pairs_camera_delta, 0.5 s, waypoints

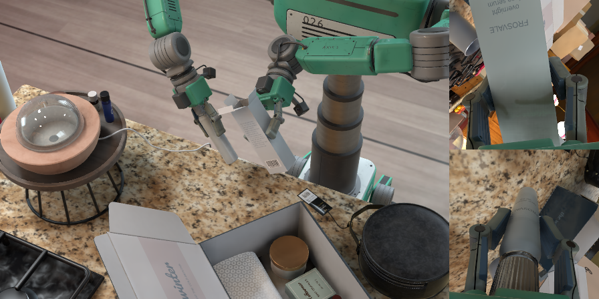R -25 -45 1675, 46 83 31, 58 -2 -81, 33. L 78 -33 1534, -31 85 -42, 69 -10 -72, 52. Camera 1386, -3 -67 -74

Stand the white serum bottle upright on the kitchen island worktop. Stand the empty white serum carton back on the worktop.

R: position x=-5 y=+22 z=+25 rotation rx=+15.3 ry=-13.1 rz=+11.1 grip=-6 | L: position x=-3 y=+40 z=+46 rotation rx=+13.0 ry=-14.3 rz=+10.7 grip=-3
